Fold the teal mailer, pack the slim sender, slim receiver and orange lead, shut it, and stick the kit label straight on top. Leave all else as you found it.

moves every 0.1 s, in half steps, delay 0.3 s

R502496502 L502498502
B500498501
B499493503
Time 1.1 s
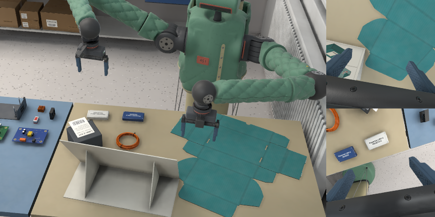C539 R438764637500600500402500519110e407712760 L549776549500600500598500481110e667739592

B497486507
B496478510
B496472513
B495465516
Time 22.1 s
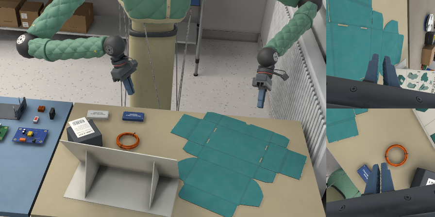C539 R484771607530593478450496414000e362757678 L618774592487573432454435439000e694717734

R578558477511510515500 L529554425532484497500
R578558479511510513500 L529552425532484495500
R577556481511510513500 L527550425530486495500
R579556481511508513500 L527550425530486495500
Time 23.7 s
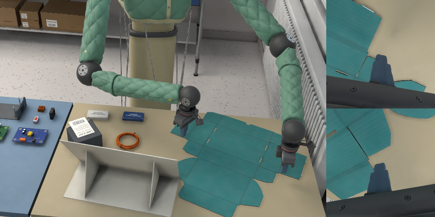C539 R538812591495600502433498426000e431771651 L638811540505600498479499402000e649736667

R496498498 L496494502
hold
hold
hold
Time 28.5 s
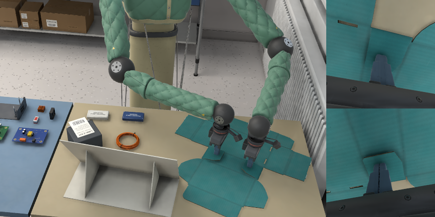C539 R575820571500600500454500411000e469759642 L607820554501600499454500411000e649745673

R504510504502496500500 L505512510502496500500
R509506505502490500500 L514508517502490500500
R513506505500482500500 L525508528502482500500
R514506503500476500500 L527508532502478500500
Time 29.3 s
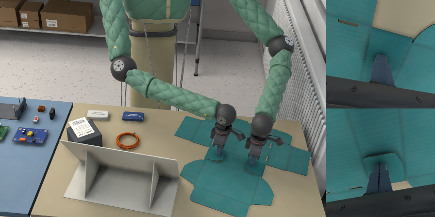C539 R577820572500600500466500406000e471757641 L612820558500600500466500406000e652745677

R475506464498482500500 L482508500502482500500
R473506466498486500500 L480508496504486498500
R476506474498490500500 L480508496502490498500
R482506482498492500500 L484508497502492500500
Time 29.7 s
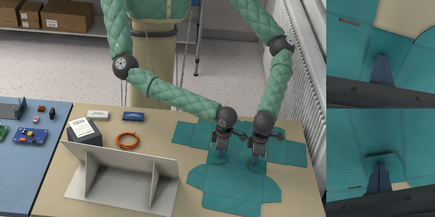C539 R577820567500600501484501401000e473754639 L613820560500600499484499401000e653747680

R489506491 L490508501
R492506499 L494508503500500500500
hold
hold
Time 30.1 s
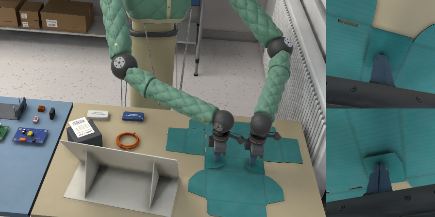C539 R573820561501600500493500400000e471752637 L610820558500600500493500400000e651748677

R494464501 L492466503
R494422501500502502540e502468478 L492424503e509474487
R501400508500500500540 L497400508e517464488
R506408524500500496540 L498406522
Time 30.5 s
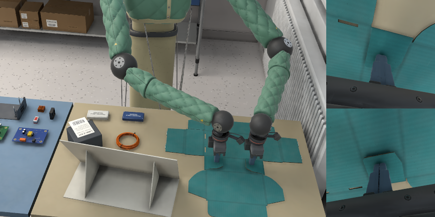C539 R573820561501600500494500400000e471752637 L610820558500600500493500400000e650748677

R521448554499502484540 L501442554
R533498577498502476534 L508484584
R542534581500502476500 L509506598
R546548566500502478500 L509508596
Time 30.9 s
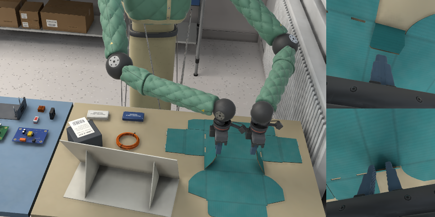C539 R573803562502600500493500400032e466747634 L609803559501600500493500400000e656741678

R546566542 L509512596
R544574524500500496500 L507514598
R527554510 L507512596
R505534506 L505512598
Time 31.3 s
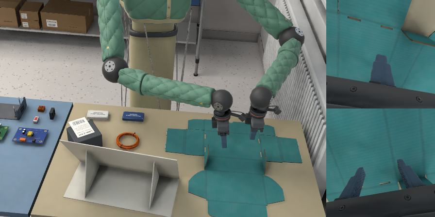C539 R583807578519598498491500400066e461759641 L611801579501600499493499400000e667741693

R496518502500500498500 L497514599502496500500
R496512502 L491516597504490500500
R496508502 L487522594506484499500
R496512502 L482526592506482499500
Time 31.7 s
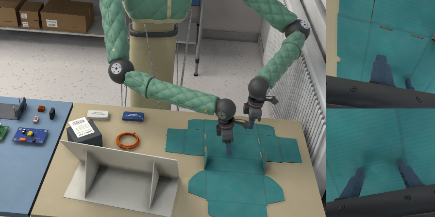C539 R589820581520598498491500400066e467763646 L613805600501600499493499400000e677739709

L480528590506482499500
L481528582506482499500
L487538549504488500500
L493546513e492518497
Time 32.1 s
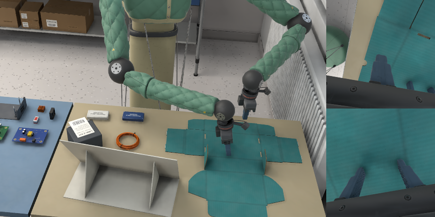C539 R589822581521598498491500400066e467764646 L611810621501600502504502400000e683737722

L496540496
L499524494
L497512494
L498506496
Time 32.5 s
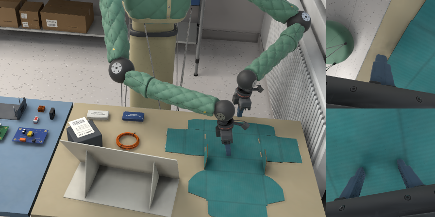C539 R589822581521598498491500400066e468764646 L608819632501600505513505401000e683739727

R498512504 L498502496
L497500494
R499512506 L497500490
L497500492
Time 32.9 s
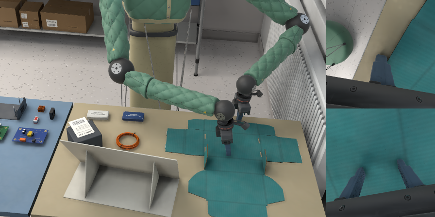C539 R589822581521598498491500400066e468764646 L608823631501600505513505401000e682740726

R499512508 L497496494
L497492494496500500500
L497480494486500501500
L497468492476500502500
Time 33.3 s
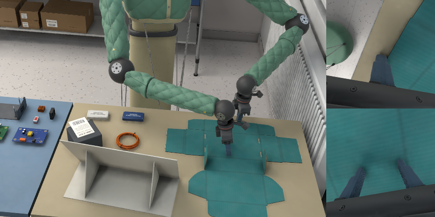C539 R589822581521598498491500400066e468764646 L608823630501600506512506401000e682741725

R499512508 L497458486468500503500
L496452482466498503500
L496456482470500503500
L497472490478500502500
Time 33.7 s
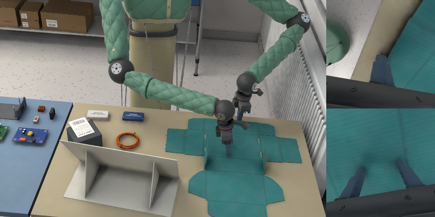C539 R589822581521598498491500400066e468764646 L608820629500600498512498401000e684739728

L499496512482504500500
L501518532484508499500
L498536524490508499500
L499542506496508498500
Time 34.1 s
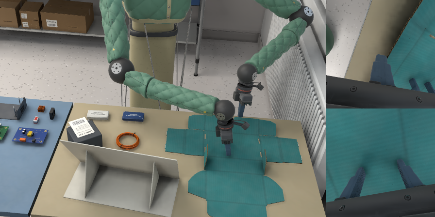C539 R589822581521598498491500400065e467764646 L608813627498598478512479403000e688734733

L498526496
hold
hold
hold
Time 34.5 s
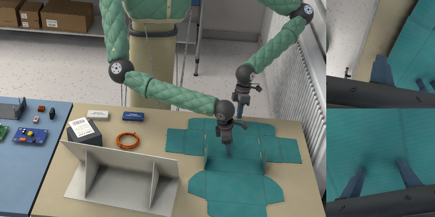C539 R589822581521598498491500400065e467764646 L608820631497596471506472404000e688733738

L498498502
L498498502
L498496504
hold
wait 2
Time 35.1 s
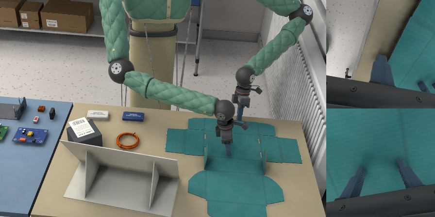C539 R589822581521598498491500400065e467764646 L608821630497596471506471404000e688734738

L498500500
L498502498498502498500
L495502492
L497496488494502499500
L497482486484504499500
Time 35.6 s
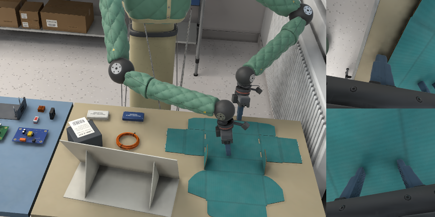C539 R589822581521598498491500400065e467764646 L608821630497596471506472404000e688734738

L499468484474504500500
L500460476474506500500
L501454464480508498500
L503456449492508497500
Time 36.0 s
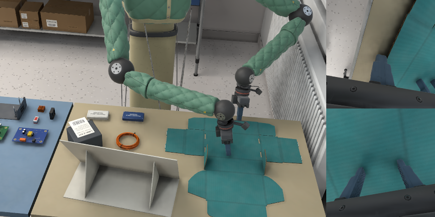C539 R589822581521598498491500400065e467764646 L608821628497594466504466406000e688734739

L504462439506508495500
L512474431518508494500
L519482428522508494500
L527494427520504494500
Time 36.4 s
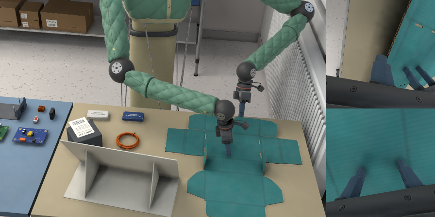C539 R589822581521598498491500400065e468764646 L608812622496589454498454411000e690731739

L533504427514500497500
L525512441510498499500
L521514466508498497500
L534510515506500497500
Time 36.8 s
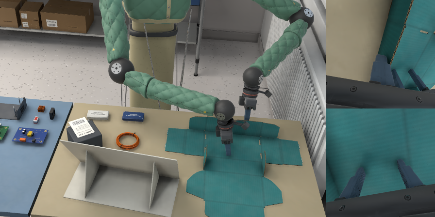C539 R589822581521598498491500400065e468764646 L612809607497595468491468406000e686734726

L548504560504500498540
L558502579502498498540
L563504576500498500540
L570510564500500500540
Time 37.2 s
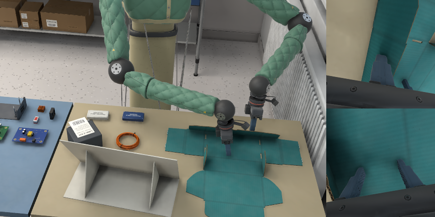C539 R589822581521598498491500400065e468764646 L618812601497597475491475404000e684736721

L575516551500500500539
L578518537
L566516520
L533508487502500500500
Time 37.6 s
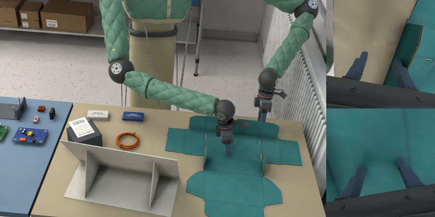C539 R589822581521598498491500400066e467764646 L632814616498597475491475403062e692724735

L504498453504500500520
L477488442510500499500
L463482449518500496500
L449474465524500496500
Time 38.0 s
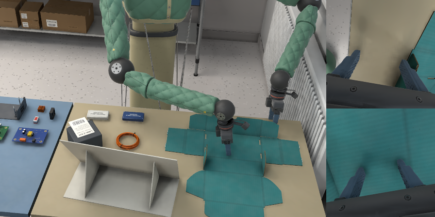C539 R589822581521598498491500400066e467764646 L645818620498597476492476403080e695718740

L431466472528500497500
L416470482522500498500
L411480488514500497460e462534433
L427490497508502499460
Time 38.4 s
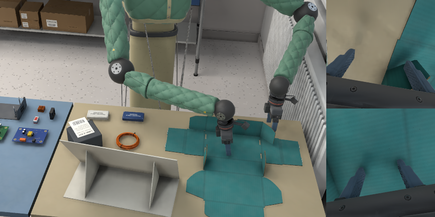C539 R589822581521598498491500400066e467764646 L639815609499599488492488401100e689728728

L452492498502502500460
L464498503500500500460
L470498503500500500460
L480498502500500500490
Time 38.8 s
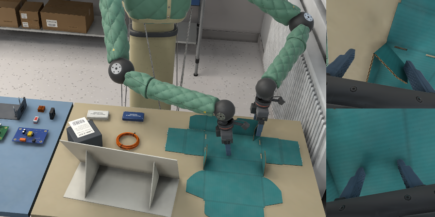C539 R589822581521598498491500400066e467764646 L622811606500600500491500400090e682734715

L490496501500500500463
hold
L498498502500500500473
hold
